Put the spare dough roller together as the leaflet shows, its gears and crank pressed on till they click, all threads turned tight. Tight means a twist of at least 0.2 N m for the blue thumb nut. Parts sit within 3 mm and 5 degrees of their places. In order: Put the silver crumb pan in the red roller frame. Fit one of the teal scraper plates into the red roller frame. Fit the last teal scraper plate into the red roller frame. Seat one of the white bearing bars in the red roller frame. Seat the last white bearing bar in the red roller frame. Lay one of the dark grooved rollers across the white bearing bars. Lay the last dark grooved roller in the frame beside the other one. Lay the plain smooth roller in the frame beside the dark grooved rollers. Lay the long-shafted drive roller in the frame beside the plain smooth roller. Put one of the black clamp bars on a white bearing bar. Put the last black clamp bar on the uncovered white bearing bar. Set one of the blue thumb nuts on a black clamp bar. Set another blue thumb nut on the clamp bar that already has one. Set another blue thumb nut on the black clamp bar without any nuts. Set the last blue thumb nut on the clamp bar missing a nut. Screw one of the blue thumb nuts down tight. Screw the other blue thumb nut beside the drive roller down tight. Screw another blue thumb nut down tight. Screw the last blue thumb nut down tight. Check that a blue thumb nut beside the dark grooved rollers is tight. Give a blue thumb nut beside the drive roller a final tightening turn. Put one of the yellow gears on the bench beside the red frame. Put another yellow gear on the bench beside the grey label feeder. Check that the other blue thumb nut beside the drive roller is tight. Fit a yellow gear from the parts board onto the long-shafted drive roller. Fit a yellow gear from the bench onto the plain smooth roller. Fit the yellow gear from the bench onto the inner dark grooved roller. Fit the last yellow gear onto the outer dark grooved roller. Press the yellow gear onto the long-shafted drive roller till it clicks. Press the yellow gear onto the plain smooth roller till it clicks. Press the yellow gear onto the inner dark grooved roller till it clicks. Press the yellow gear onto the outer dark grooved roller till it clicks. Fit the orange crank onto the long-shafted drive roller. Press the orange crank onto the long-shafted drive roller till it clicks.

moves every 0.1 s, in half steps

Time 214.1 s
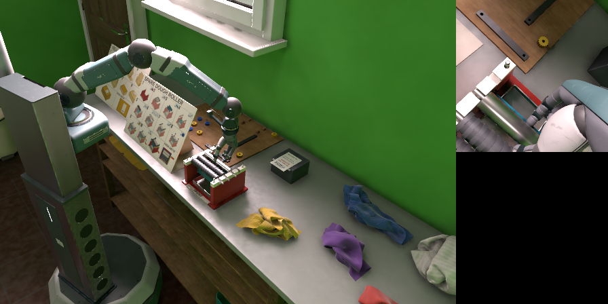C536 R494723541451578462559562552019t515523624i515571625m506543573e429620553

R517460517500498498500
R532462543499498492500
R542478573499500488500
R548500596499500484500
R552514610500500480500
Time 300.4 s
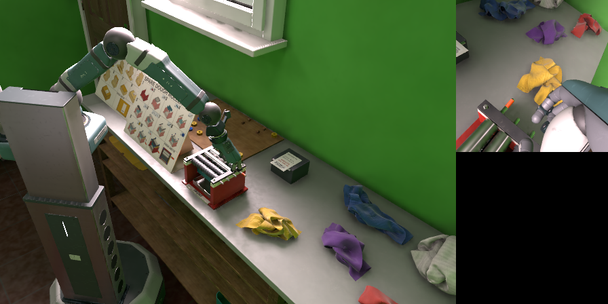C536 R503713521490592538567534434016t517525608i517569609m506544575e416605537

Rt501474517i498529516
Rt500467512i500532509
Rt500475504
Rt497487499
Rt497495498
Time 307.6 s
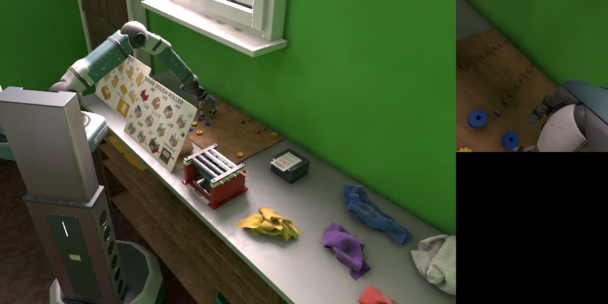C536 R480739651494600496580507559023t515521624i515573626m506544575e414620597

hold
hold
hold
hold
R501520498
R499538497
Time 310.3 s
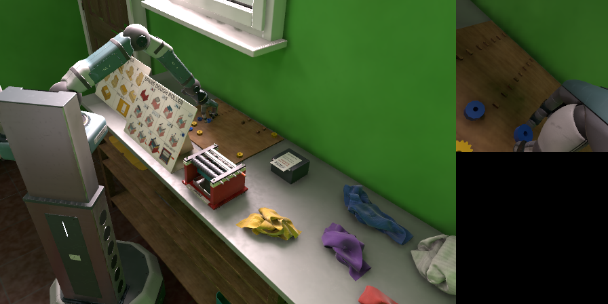C536 R483741647495600496582507557010t515528625i515562626m506544570e416621596

R573470402499522502500
R574470392500522500500m500500497
R568470385500524500500
R563470381500524500500m500500497
R560472379500522500500
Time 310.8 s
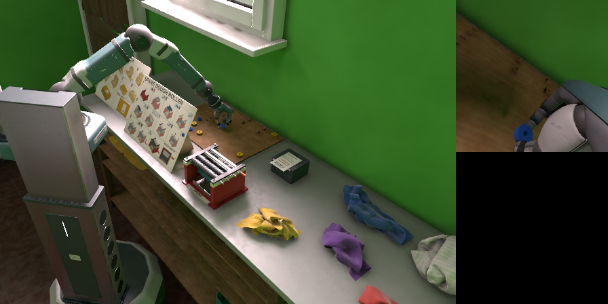C536 R500733620493600497592507539010t515528625i515562626m507544566e421617582

R554472377498522499500m500500497
R547472374500522500500
R544470371500524500500
R540470370500524500500
R534472369500522500500
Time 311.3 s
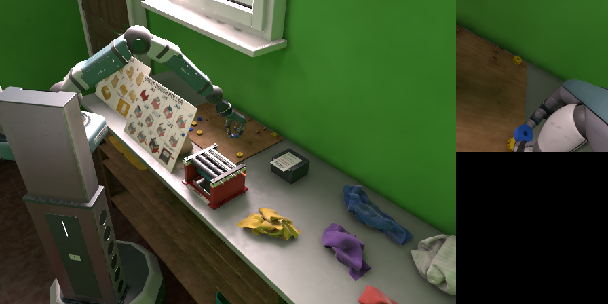C536 R512727592493600499597507521010t515529625i515562626m507544563e424613567

R527472369498522499500
R522470367500522500500
R516470365500524500500
R510472364500524500500
R505472367498522499500
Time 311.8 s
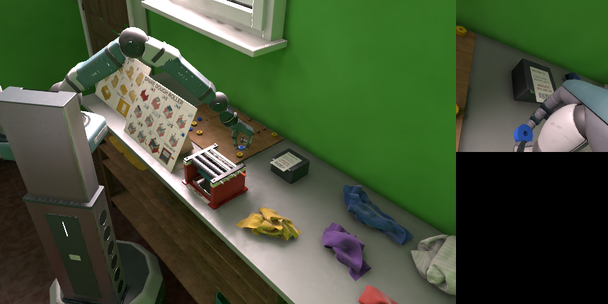C536 R518719555493600501600507498010t515529625i515562626m507544563e423610553

R502472374498520499500
R497478396500518500500
R496484423500514500500
R496492455
hold
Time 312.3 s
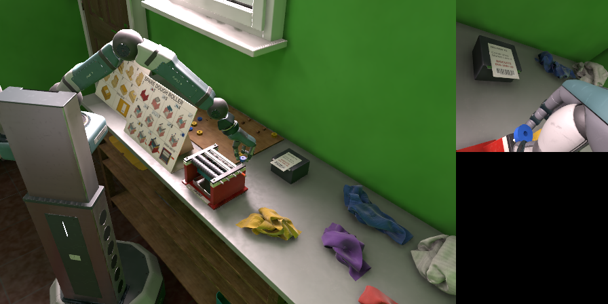C536 R517714533493600501599507485010t515529625i515562626m507544563e421609543

hold
hold
R500504500497496501500
R500508500496494500500
R499514502
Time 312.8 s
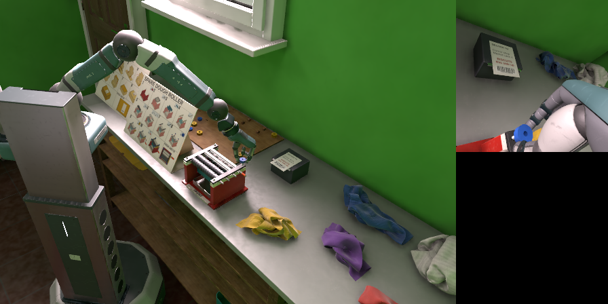C536 R517714532493600500599507487010t515529625i515562626m507544563e421609543

R499518502
hold
R500506500
hold
hold
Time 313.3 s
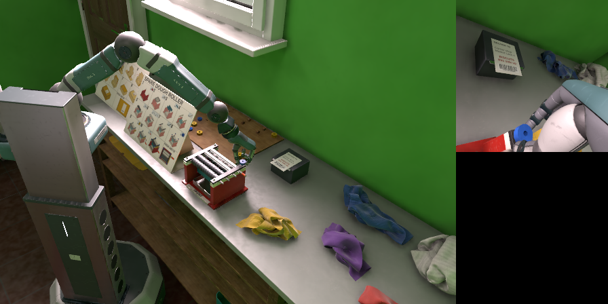C536 R517717532493600499599507487010t515529624i515563626m507544563e422610543

Rt501507498i501494498m500501500
Rt500502499i500498499m500501500
Rt500499500i500501500m500499500
Rt500497500i500503500m500499500
R500498500t500495500i500505500
R500498500t500489500i500512499m500501504
Rt500494500i500508500m500499506
Rm500500506
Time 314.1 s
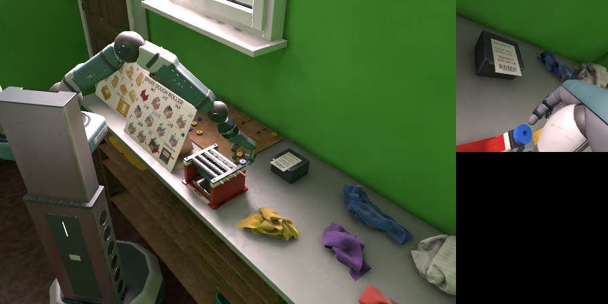C536 R517717532493600499599507487024t515520624i515574626m507544567e422610543

Rm499500506
Ri500499500m499500506
R499496502500500500500
R500478511500498500500m500500502
R501464526500496500500
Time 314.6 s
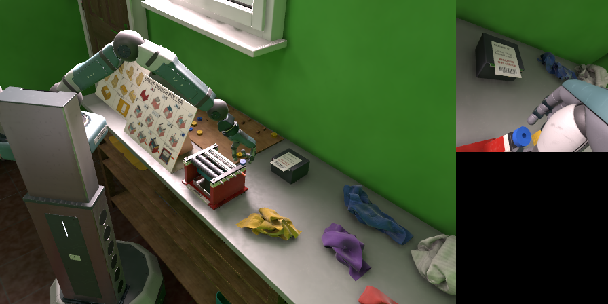C536 R518714534493600499599507488024t515520624i515574626m506543574e421609544

R503478565500490500500
R503506604501482503500m500500501
R500524627501478503500
R496526632501478503500
R490526631501478503500
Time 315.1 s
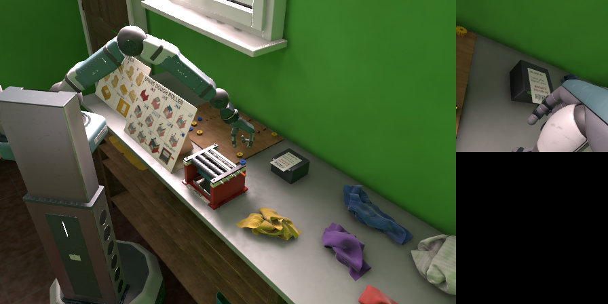C536 R517716561491600498600509504024t515520624i515574626m506543574e422609554

R485526633499478502500
R480526634500478500500
R475526632500478500500
R468526631501478503500
R463526629501478503500
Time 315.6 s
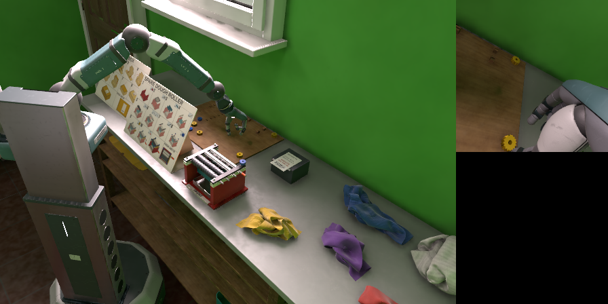C536 R511723594490599496596510524024t515520624i515574626m506543574e423612568

R456526629499478502500
R451526627499478502500
R448524623499478502500
R442526621500478500500
R437526619500478500500
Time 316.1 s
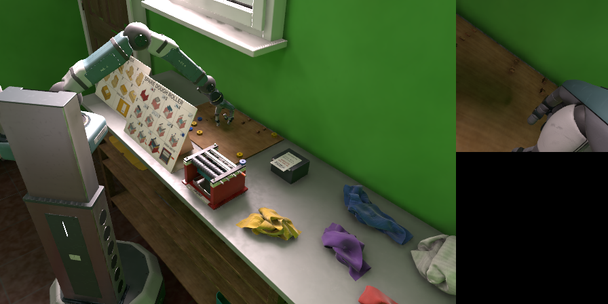C536 R500729622490599494590512542024t515520624i515574626m506543574e420615582

R431526617499478502500
R428526614499478502500
R423528610499478502500
R419526604499478502500
R419524597499480502500
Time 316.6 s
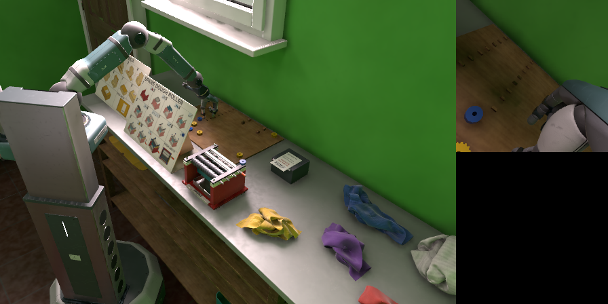C536 R479737652490599491578514560024t515520624i515574626m506543574e415619597

R431520578499484502500
R445514558500488500500
R469508531500492500500
R487504512
hold
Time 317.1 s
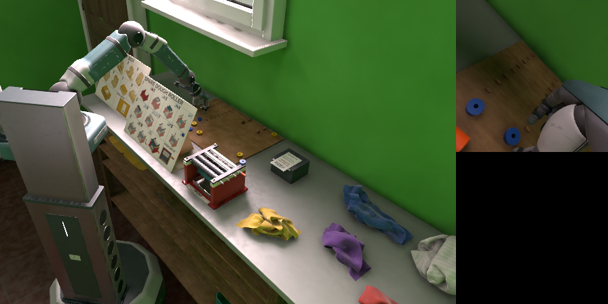C536 R470740662490599490573514567024t515520624i515574626m506543574e411621603

hold
R499516502502502501500
R500534504
R500542504
R501536503
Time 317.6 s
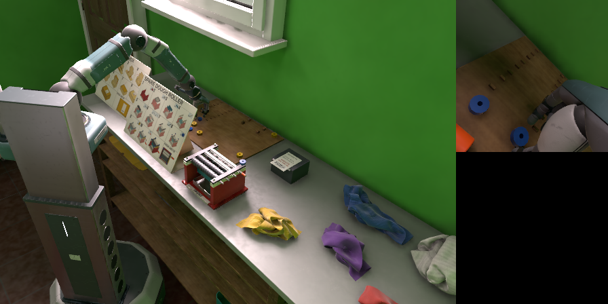C536 R470746662489599491574514566024t515520624i515574626m506543574e412625605

R500522500
hold
hold
Rt500505500i500494500
hold
Rt500505500i500494500
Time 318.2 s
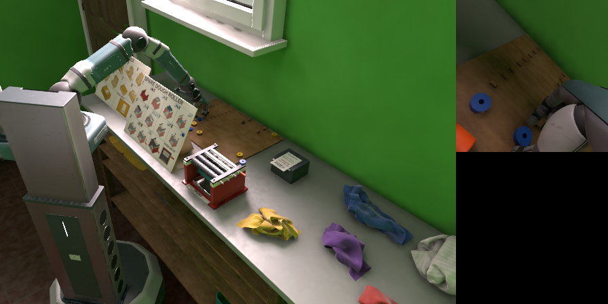C536 R470748663490599491574513566019t515523624i515570626m506543574e413627605

Rt500504500i500494500
Rt500504500i500494500
Rt500504500i500493500
R499502497t500504500i501493500
Rt500501500i501497499
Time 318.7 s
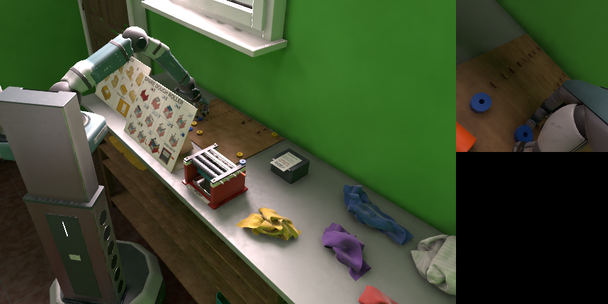C536 R470748663490599491574513566011t515528625i515564626m506543574e413627605

Rt500505499i501494498m500500499
Rt500508498i501491497m500500497
R498496499
R500474500t501509498m500500497
R503446497m500500497
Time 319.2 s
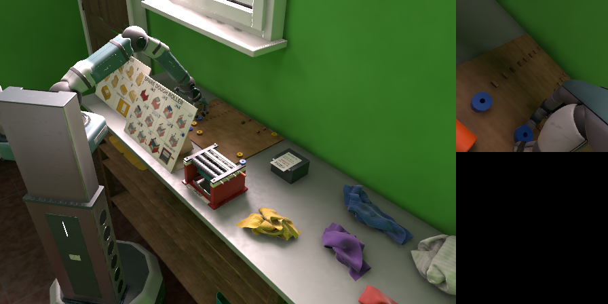C536 R470746662489599491574514566010t515528625i515562626m506543572e412625605

R511418483500504500500m500500497
R523404464500508500500m500500497
R541414434500514500500
R554436410500520500500m500500497
R561458393500522500500
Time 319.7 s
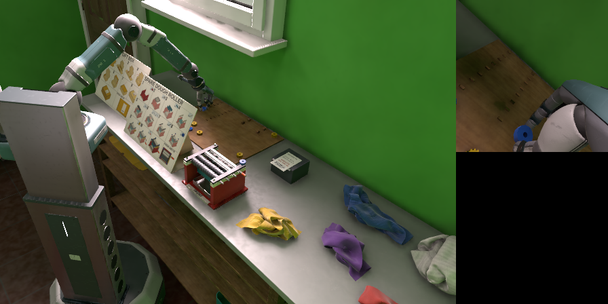C536 R477726650489599493580513559010t515528625i515562626m506544568e410611595

R560468384500524500500m500500497
R556474378500524500500
R553474375500524500500m500500497
R545478372499524502500
R542476370499524502500
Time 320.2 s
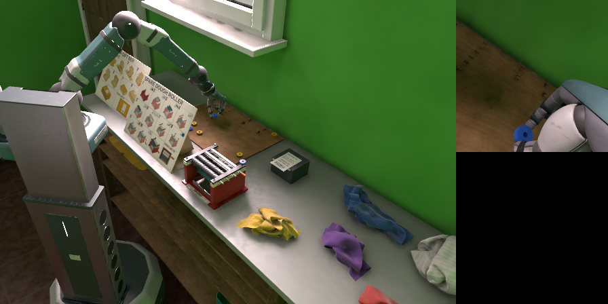C536 R491719620488599495591513540010t516528625i515562626m506544563e412605580

R536480368500524500500m500501499
R532482369500526500500
R527484365500526500500
R522486365500526500500
R515492362498524499500
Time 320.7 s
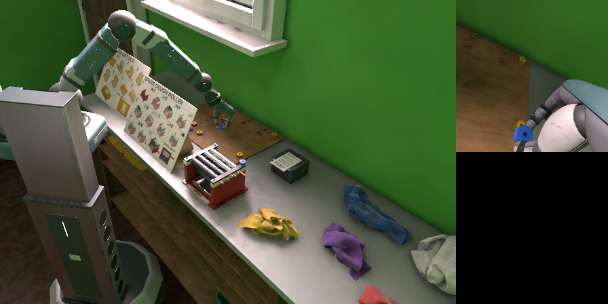C536 R498714587487599499597513518010t516528625i515562626m506545562e413601565

R510494362498524499500
R506496363500526500500
R500498363500526500500
R494500360500526500500
R488500360500526500500
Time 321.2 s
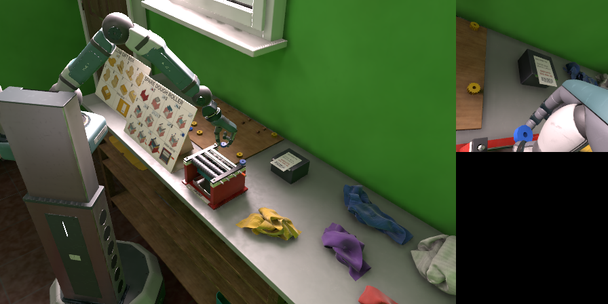C536 R499714553487599501599513496010t516528625i515562626m506545562e412599552

R481500362500526500500
R475500366500526500500
R470500368500526500500
R465500375499524502500
R468500395499520502500
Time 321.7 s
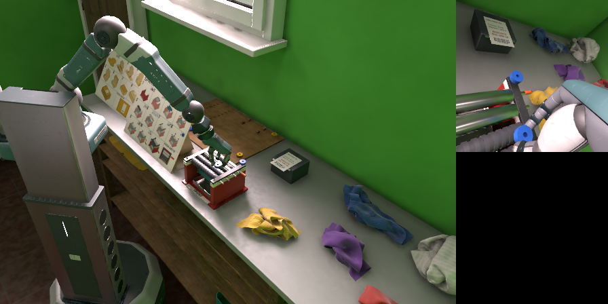C536 R494714523487599504596513475010t516528625i515562626m506545562e409598539

R472500423498514499500
R484500457498508499500
R494500483
hold
hold
